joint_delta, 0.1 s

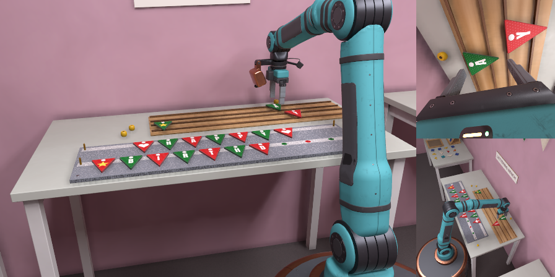R joints 12 9 100 0 71 -91, 717 -143 59, -1 1 -100, -98 20 1, 93. Camera -554 694 499, 86 -36 -38, -39 -92 -3

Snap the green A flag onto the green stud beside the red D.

R502505496498497498500
